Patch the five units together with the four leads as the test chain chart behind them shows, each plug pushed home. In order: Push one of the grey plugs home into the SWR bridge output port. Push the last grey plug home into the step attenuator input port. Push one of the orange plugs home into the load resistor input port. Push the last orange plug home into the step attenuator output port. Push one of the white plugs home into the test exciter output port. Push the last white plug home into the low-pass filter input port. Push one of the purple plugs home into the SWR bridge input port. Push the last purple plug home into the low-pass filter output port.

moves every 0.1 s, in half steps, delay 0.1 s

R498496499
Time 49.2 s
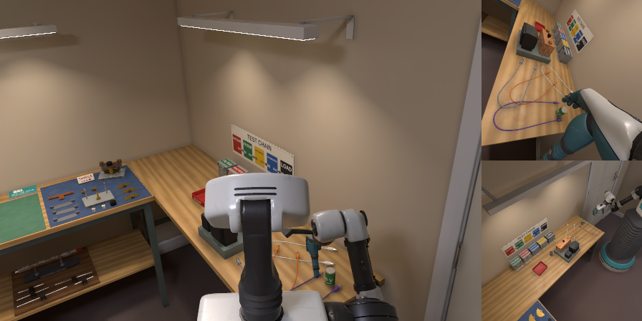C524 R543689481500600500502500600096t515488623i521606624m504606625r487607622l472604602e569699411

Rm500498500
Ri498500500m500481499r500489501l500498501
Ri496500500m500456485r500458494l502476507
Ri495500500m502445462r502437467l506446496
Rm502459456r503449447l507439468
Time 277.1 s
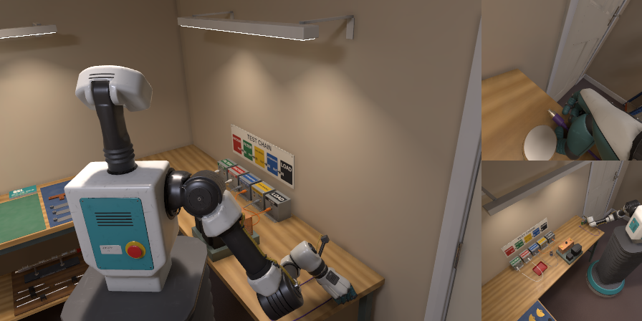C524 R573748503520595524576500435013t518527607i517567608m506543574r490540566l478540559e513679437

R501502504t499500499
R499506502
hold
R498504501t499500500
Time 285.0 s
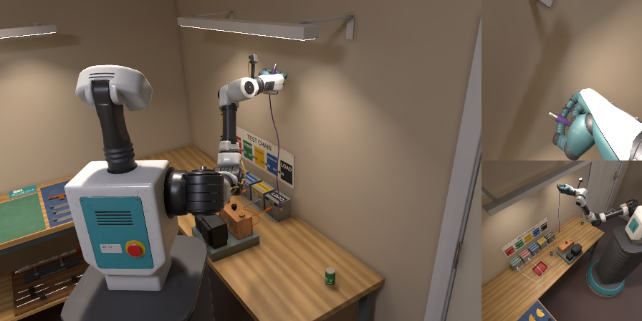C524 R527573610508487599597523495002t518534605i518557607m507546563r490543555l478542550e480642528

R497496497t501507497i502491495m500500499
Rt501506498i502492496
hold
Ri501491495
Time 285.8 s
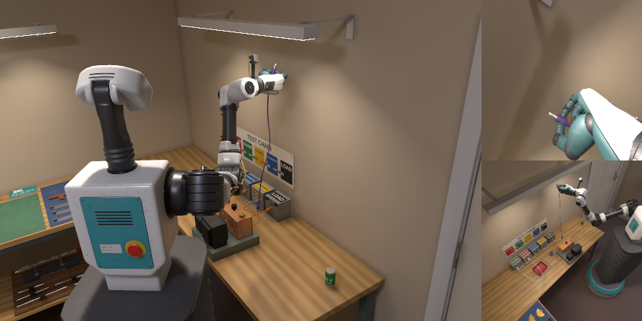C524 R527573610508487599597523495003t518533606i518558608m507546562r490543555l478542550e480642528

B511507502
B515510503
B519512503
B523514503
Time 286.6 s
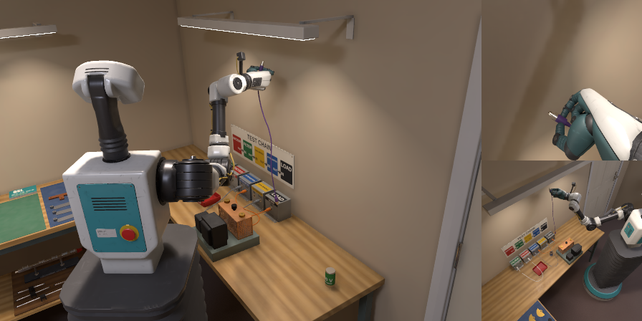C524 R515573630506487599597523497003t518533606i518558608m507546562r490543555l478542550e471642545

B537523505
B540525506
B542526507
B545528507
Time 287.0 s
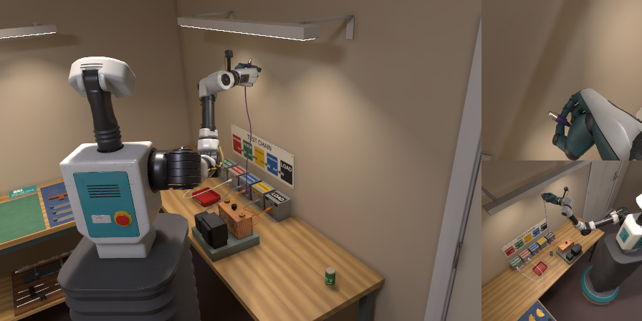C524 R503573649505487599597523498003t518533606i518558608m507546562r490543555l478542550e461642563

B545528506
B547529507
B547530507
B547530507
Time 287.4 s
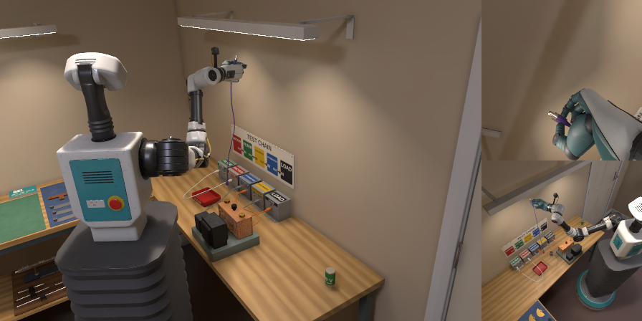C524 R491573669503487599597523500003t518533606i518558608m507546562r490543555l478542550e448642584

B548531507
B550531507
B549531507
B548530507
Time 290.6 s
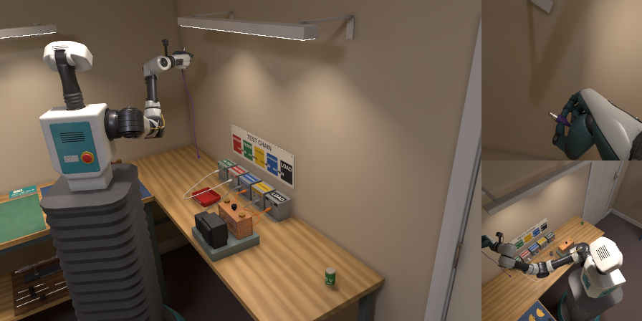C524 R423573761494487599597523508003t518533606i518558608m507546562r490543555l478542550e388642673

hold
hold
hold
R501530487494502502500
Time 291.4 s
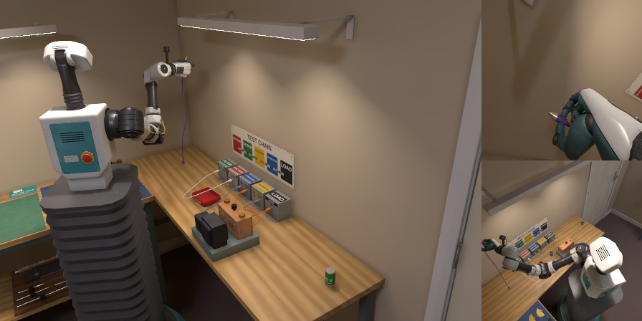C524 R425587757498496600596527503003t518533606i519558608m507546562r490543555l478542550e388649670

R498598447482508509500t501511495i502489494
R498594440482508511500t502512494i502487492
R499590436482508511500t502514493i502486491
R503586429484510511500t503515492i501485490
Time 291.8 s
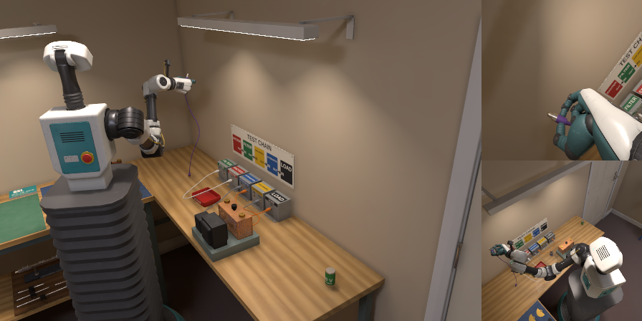C524 R425607746503508600594533495003t517534606i519557608m507546563r490543555l478542550e387662661

R509580425486512508500
R513578420485514506500i503486491
R519574418483516505500
R525570417482518503500
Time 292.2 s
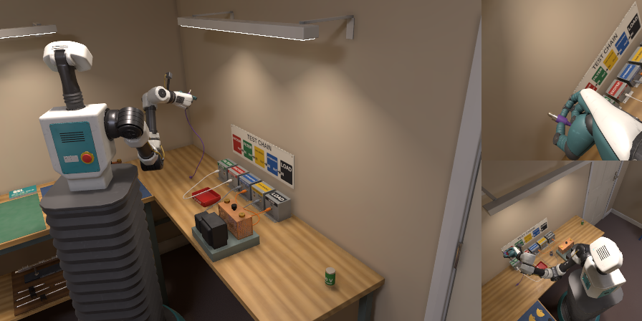C524 R428624731510519598591537483002t518534606i519557608m507546563r490543555l478542550e388673650

R531566417484518500500
R533564416482518496500
R537562415480520495500
R538562417477522492500
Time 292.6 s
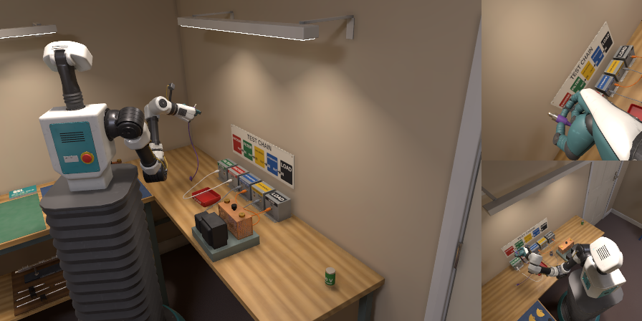C524 R435639715522530593589534468002t518534606i519557608m507546563r490543555l478542550e393682638

R536564420477520490500
R537568424474518488500
R538568425472518487500t502510496i502489494
R539572429469518486500t502508497i502490495
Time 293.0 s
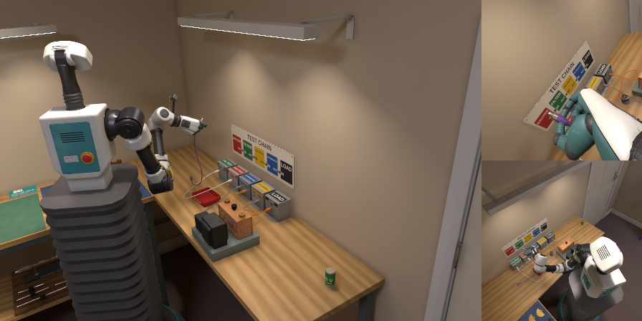C524 R444653699536542583585521452002t518534606i519557608m507546563r490543555l478542550e401688623

R540574433467514486500t502506498i501492496
R541574437467512486500
R544576440465510487500
R548580448463510487500i501493495
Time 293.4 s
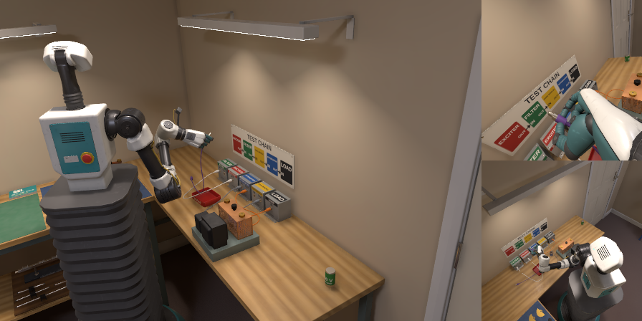C524 R453668685548554569581501442003t519533607i519558608m507546563r490543555l478542550e411689606

R551582453464508489500i501493496
R552582457465508493500
R553582459466508497500i502492496
R555584460468510503500t500507497
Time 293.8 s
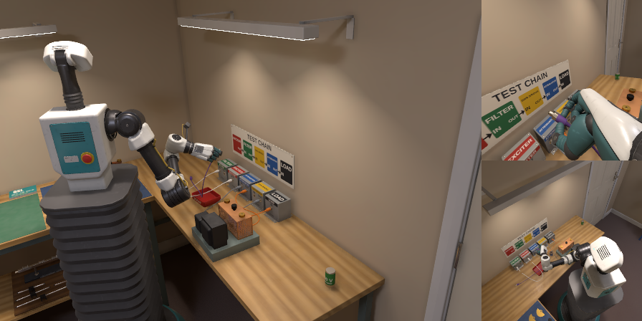C524 R463683676555564553578483440003t519533607i518558608m507546563r490543555l478542550e422686593

R559584459468512505500i501493496
R560582461471516508500t501508496i501491495
R560582461474518511500t501510495i501490494
R560584463478520516500t501511494i502488493
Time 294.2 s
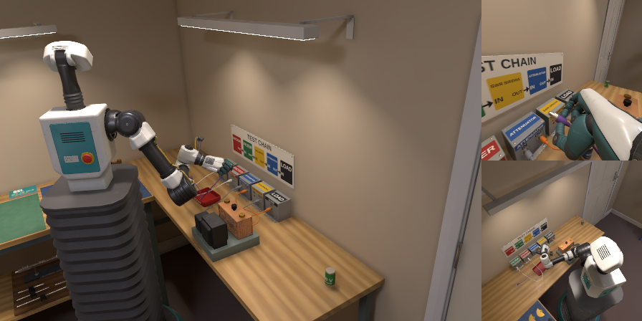C524 R475701668557575534574472439003t518533606i518558608m507546563r490543555l478542550e430681588

R559586465482520519500t502513494i503487492
R556586470485522523500t502514493i503486491
R551584474491524527500t502515493i503485491
R540576481497524528500
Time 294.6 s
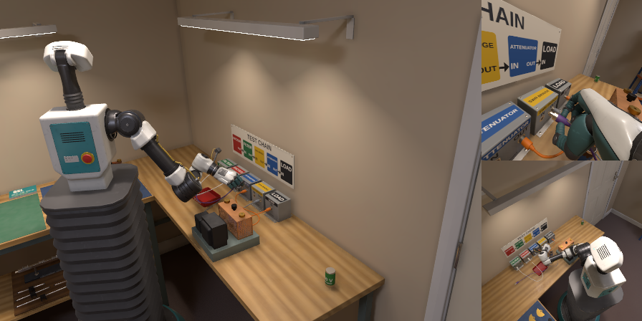C524 R488721659549586514568473431003t519534606i519557607m507546563r490543555l478542550e434679591

R530568488503524526500
R519554493504520522500
R514540496505516519500
R506522498503510512500
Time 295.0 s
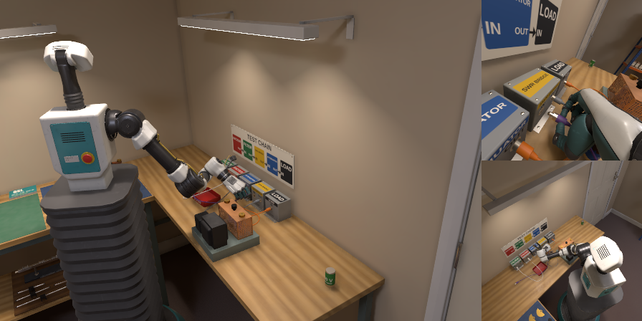C524 R494734656537593509561484422003t518534606i519557608m507546563r490543555l478542550e436678597

hold
Rt502513494i502487492
Rt501508496i501491495
Rt501506497i501493496
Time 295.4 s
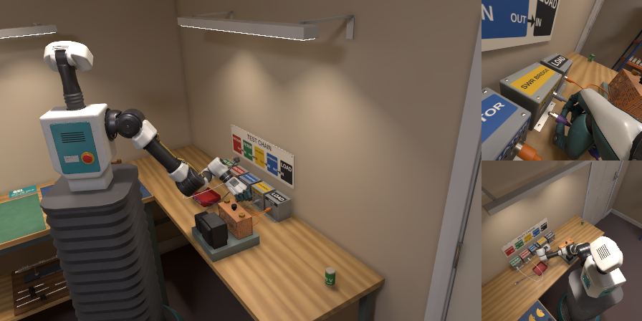C524 R495737656532594509558488419003t519534606i518557608m507546563r490543555l478542550e437677599

hold
R502498501499502502500
R509498502496504507500
R512496505494504510500
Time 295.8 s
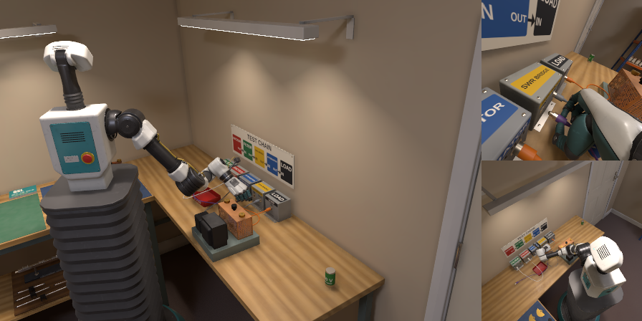C524 R495738656531595508557488419003t519533606i518558608m507546563r490543555l478542550e437677599

R510496506
R505496505
R505496503
R503496503
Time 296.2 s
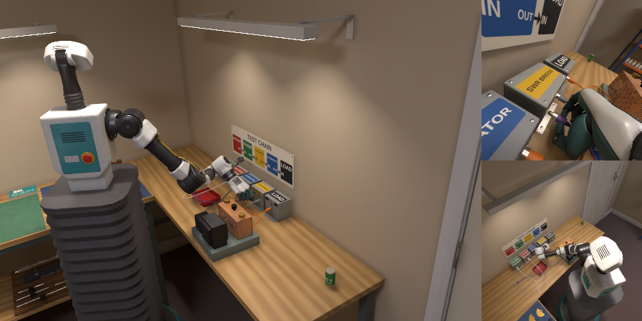C524 R497738657527596505557488418003t519533606i518558608m507546563r490543555l478542550e438676603

R503496503
R503496503
R503496503
R503496503
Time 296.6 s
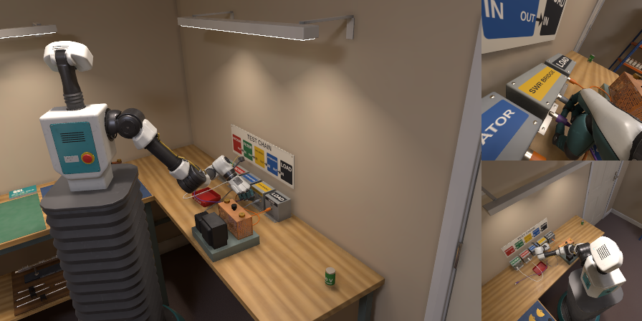C524 R498738658527596505557488418003t519533606i518558608m507546563r490543555l478542550e438676604

Rt501508497i502491495
Rt501509496i502490494
Rt501511495i502488493
Rt502513494i502487492
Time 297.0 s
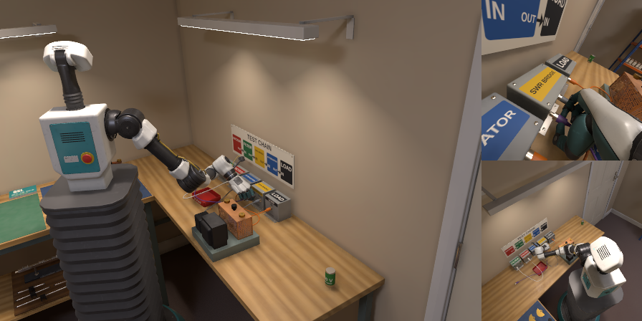C524 R498737658527596505557488418003t518534606i519557608m507546563r490543555l478542550e438676605

R501496502t503517491i504484489r500500501l500500501
R504494505499504498500t504524485i505478483m500499500
R507492511501510498500t504524485i504477482
R510492514501512498500t504525485
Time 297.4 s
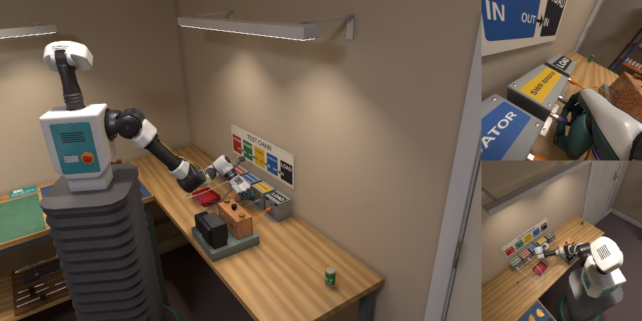C524 R498737658528596505555488417001t517534605i519557607m507545563r490543556l478542551e438676605

R512490515502510499500r500500499
R514492515500508500500t505524485
R517492516501506498500
hold
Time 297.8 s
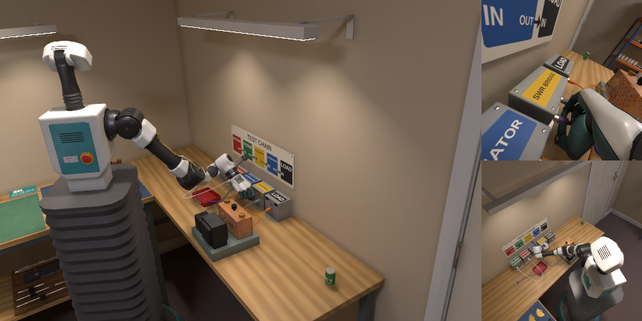C524 R500737659528596503549488414001t515535605i519557607m507545563r490543556l478542551e437676610

R511494516501498498500
hold
hold
R505498509500492500500
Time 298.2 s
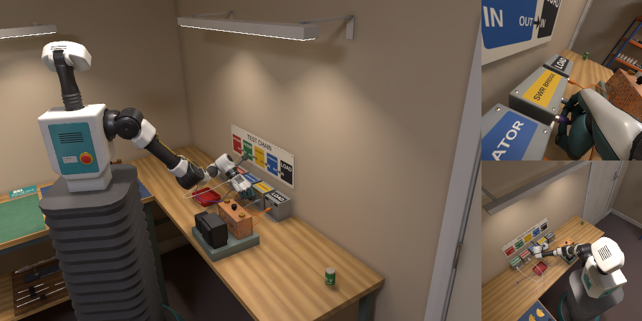C524 R500737659529596503548488413001t515536605i518558607m507545563r490543556l478542551e436676612

R499500504501486502500
R500498506501492502500
R505494509500500500500t505523485i506477484
R508494512500506500500
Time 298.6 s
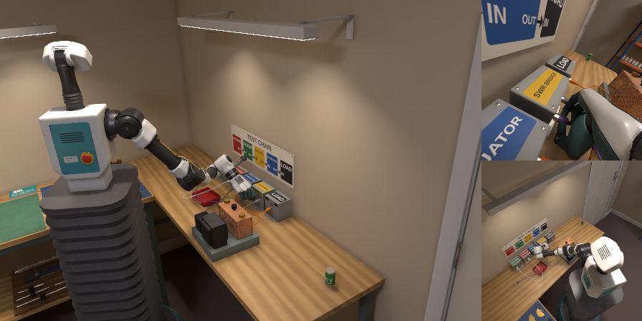C524 R500737659528596504552488415001t516535605i518558607m507545563r490543556l478542551e437676609

R510494514500506500500
R511494516
R511494516501502498500
R511494518
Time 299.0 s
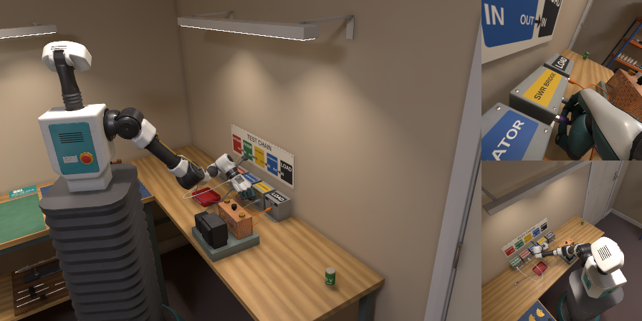C524 R500737659529596503549488413000t515536605i518558607m507545563r490543556l478542551e436676612

R509492516
R506492515500498500500
R508492512
hold
hold
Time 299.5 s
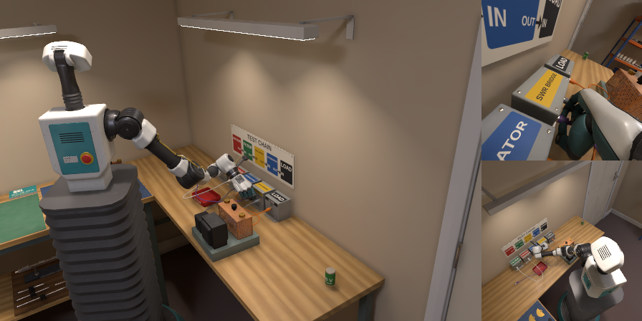C524 R501737660529596503548488413000t515536605i518558608m507545563r490543556l478542551e436676613

R503494503501488502500
R497496497501478502500t504518490i504481488
R497496497t501507497i501492497
R498496499498492501500t499499499i500501500
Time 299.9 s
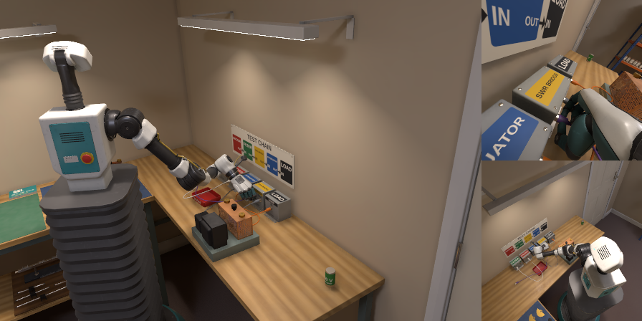C524 R500737660529596505554488416001t516535605i518558608m507545563r490543556l478542551e437676609

Rt499497500i500503500
Rt499496499i500504499
Rt500494501i499506499m500499505r500498504l501498503
Rt501495501m500498507r500499503l501497505
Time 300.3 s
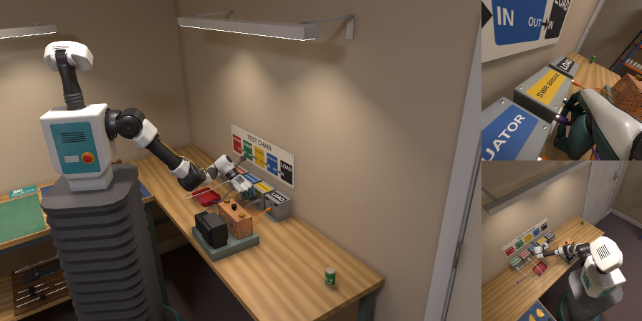C524 R500737660528596505556488418007t515531605i518562608m507545563r490543556l478542551e438676607

Rt502498501m500498507r500498507l500499503
R496496499i500500501m500500506r500499504l501498503
R488496493501504498500t501501500i500499500m500501504r500500504l501499503
R478496487503506495500i500499500m500501503r500500502
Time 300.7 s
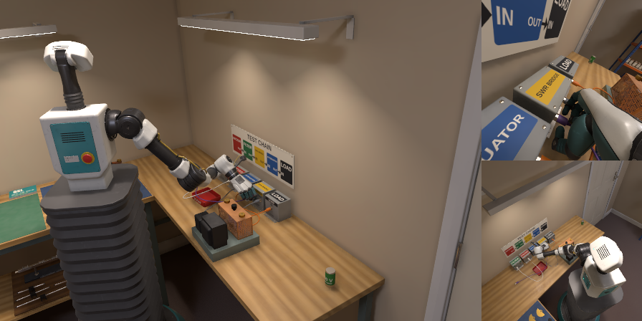C524 R500737659528596505556488418011t517528606i517566608m507543572r490541563l478539556e438676607

R471496485504508493500r500500502
R474496486504508493500r500500502l500500502
R481498493r500500502
R491498498r500499501
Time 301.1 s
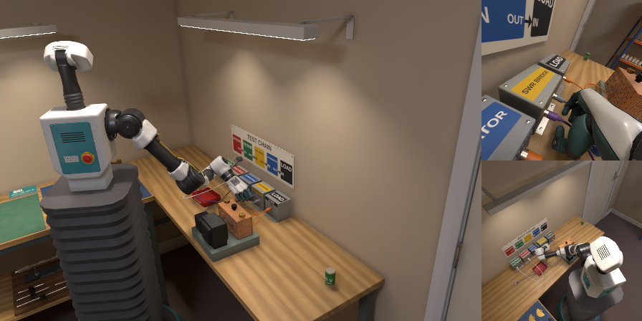C524 R496737657533594506551488415011t517529606i517565608m507543574r490541565l479539559e437677603

R498498501500502500500
hold
R498496501
R498496501
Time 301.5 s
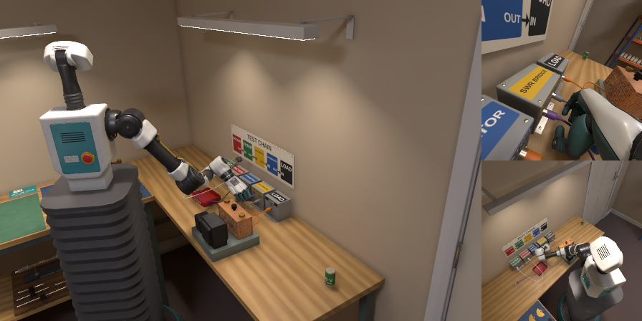C524 R495737657533594506551488415010t517529606i517565608m507543574r490540566l479539560e436677603

R502494501
Rt500505500i500495500
hold
Ri500495500
Ri501495500
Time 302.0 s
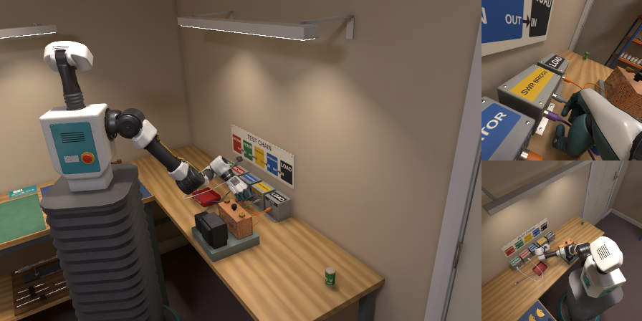C524 R496737657533594506551488415006t517532606i518562608m507543574r490540566l479539560e436677603

R498496501t500501500i500495500
Rt501502500i501495500
Rt500503500i500495500
Rt500503500i500497500
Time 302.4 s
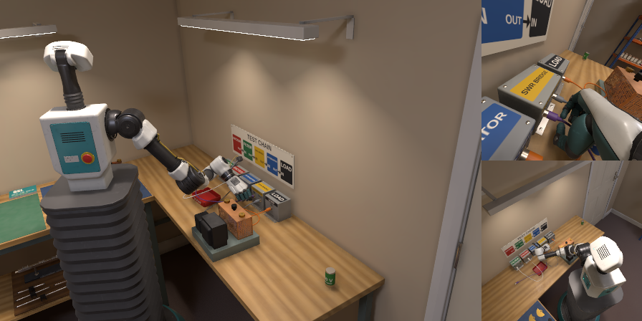C524 R496737657533594506551488415000t517534606i518556608m507543574r490540566l479539560e436677603

Rt500503500i500501500
Rt500503500
Rt500503497i501494497r500500499l500501499
Rt501507495i502489495m500500497r500500497l501500497
Rt501505496i502492496
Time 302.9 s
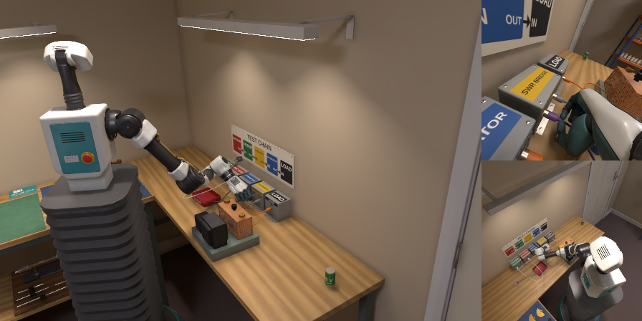C524 R496737657533594506551488415000t517537606i519554608m507543574r490540565l479539559e436677603

Ri501493497m500500497r500500497l501501497
Rm500500497r500500497l501501497
Rm500500497
Rt501507497i502493496m500500497r500500497l500500498
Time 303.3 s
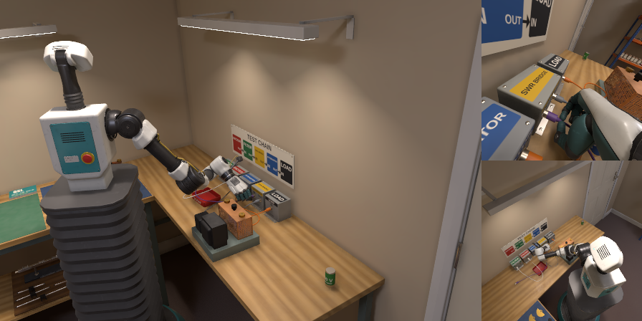C524 R496737657533594506551488415000t518537606i519552608m507544569r490540561l479540555e436677603

Rm500500497l500500498
R500496500t501508496i501492495m500500497r500501497l500500498
R504496501500502500500t500509495i499491494m500500497l500501498
R509494504500504500500t500511494i499489493
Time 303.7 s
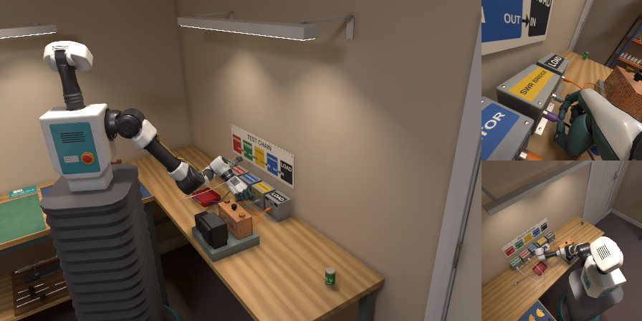C524 R496737656533594506550488414000t518537606i522552608m507544566r490540558l479540553e436677603

R510492508500506500500t501512493i500488492m500501498r499501499
R513490511501508498500t502513493i500487491l500501499
R514490515501508498500t503514493r500501499
R517490516501508498500i503487491r500501499
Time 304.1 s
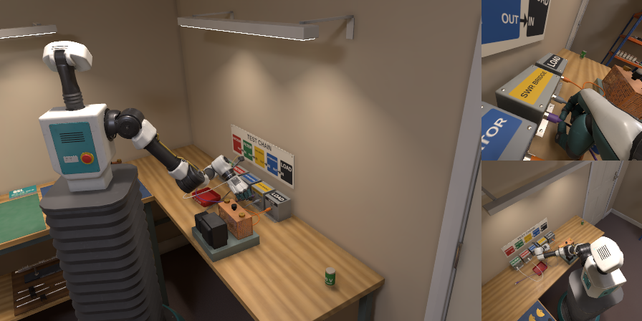C524 R497737657533594504546488412000t516537606i519552608m507545563r490541557l478541551e436677606

R517490516
R517490516
R516490514
hold
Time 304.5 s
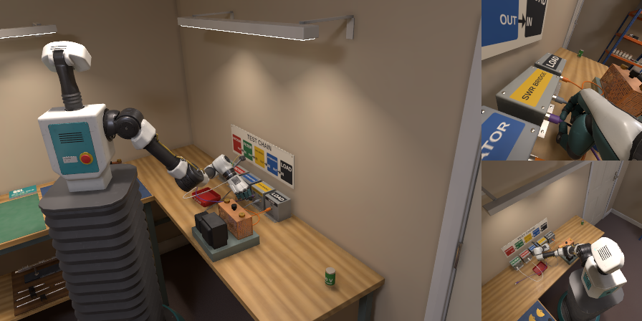C524 R497737657533594503543488411000t514538606i519552608m507545563r490542556l478542551e436677609

hold
R510492508499496498500
R505492503499492498500
R499496498500488500500
R496496495500486500500
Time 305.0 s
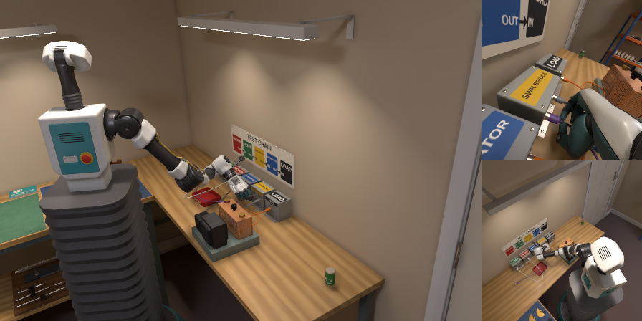C524 R497737657533594504546488412000t514537606i519552608m507545563r490542556l478542551e436677607

R495498495
R495496495r500501500
Rt504509495i502493494m500500502r500500501l500499501
R495496497t503499499i500505498m500500504r500499503l501498505
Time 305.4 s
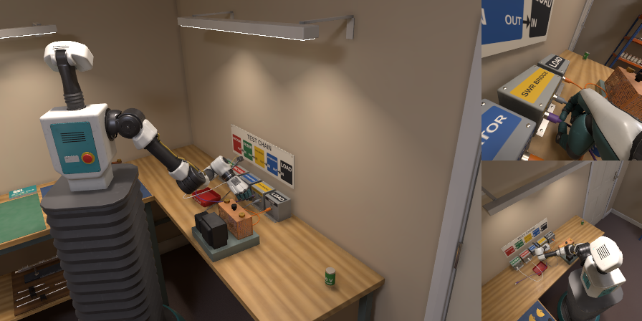C524 R497737657533594506550488414000t515537606i519552608m507545563r490542556l478542551e437677603

Rt502492502i498513500m499499509r500498508
Rt501490502i497514500m499499509r500499505l500499504
Rt501490502
Rt500496499i499503500m500500502r500500502l500500502
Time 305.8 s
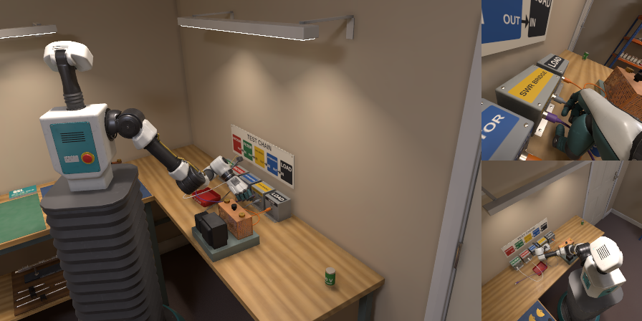C524 R496737656533594506550488414010t517529607i518565608m506543573r490541563l478539556e437677603

Rt500500499m500500501
Rr500500502
Rr500500502l500500502
hold
hold
Rl501500501
hold
hold
R498498499
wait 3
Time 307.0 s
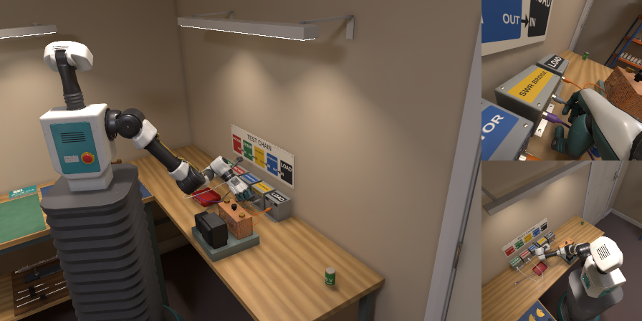C524 R496737656533594506550488414012t517528606i517566608m506543574r490540566l479539560e437677603

R489474507495490495500t500499500i500501500
R481452513489478491500
R466438528491470488500
R453438540493466489500
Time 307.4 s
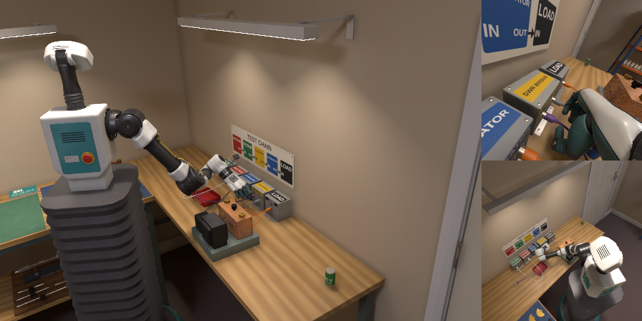C524 R494731658536593505557482420013t517527606i517567608m506543574r490540566l479539560e437677601

R439442552496464495500
R429450561501464498500
R423458569505468503500
R420464571508470506500
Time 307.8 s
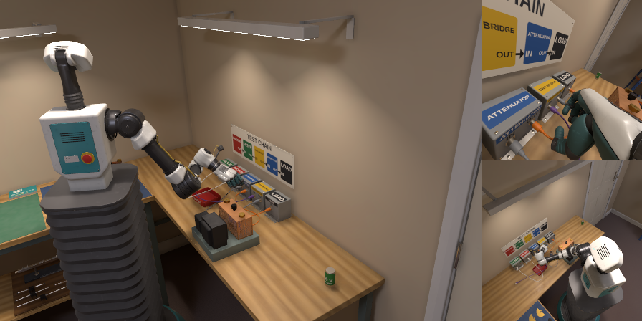C524 R482721668537592513574479436013t517527606i517567608m506543574r490540566l479539560e433680599

R420472573509474510500
R420478573509474510500
R422482577509474512500
R424486579508474512500
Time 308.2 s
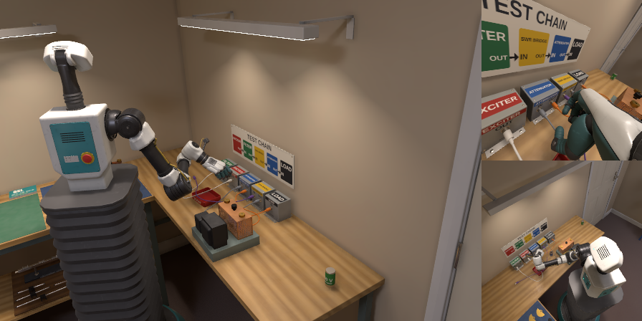C524 R466716683528593524586487450013t517527606i517567608m506543574r490540566l479539560e422685604

R427490582508474512500
R429496583505472511500
R432500585505472511500
R433504589505470509500
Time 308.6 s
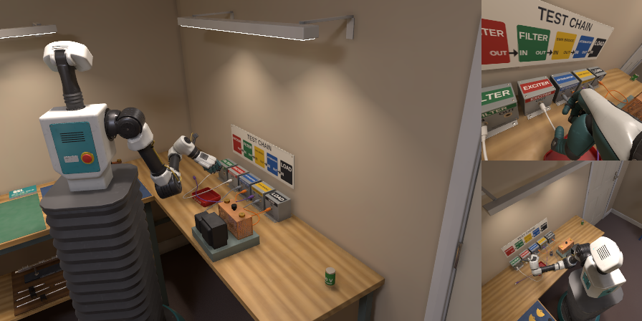C524 R452715699515594531594496466013t517527606i517567608m506543574r490540566l479539560e411688614

R435508590504470507500
R437512590504468505500
R439518589503466503500
R441526587502464501500
